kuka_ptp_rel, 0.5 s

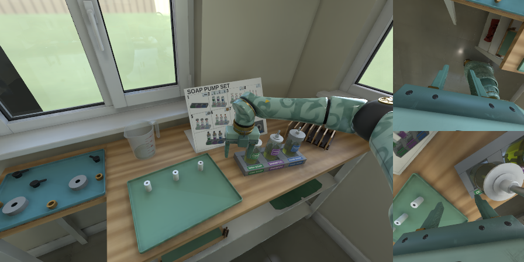R joints 97 59 -100 93 -120 94 33, 512 -364 99, -1 0 -100, -46 -89 1, 74. L joints 83 81 -62 118 138 -127 81, 401 403 227, 0 1 -100, -1 -100 -1, 46. Torso joints 283. Base. Head -24 37. Camera 168 -35 552, 73 -33 -60, -41 -91 0

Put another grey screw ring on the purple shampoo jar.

R: PTP_REL {A1 -2.00, A2 -0.34, A3 0.17, A4 -0.63, A5 0.15, A6 -2.29, A7 0.25}
